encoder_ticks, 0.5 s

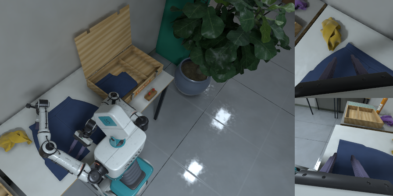R joints 84 11 -79 117 -104 56 17, 291 197 883, -2 73 -68, 100 2 -1, 58. L joints 115 18 -109 60 97 -92 80, 627 208 936, 22 24 -94, 68 -73 -3, 58. Torso joints 206. Base. Camera -321 504 2528, 26 -52 -82, -78 -61 13
2999,2169,1150,3380,870,2690,2244,58,3360,2250,810,2725,3149,1002,2962,58,206,0,0,2048

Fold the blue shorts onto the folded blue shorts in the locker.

2979,1992,1105,3203,797,2648,2254,58,3258,2145,774,2523,3104,1040,3032,58,206,0,0,2048
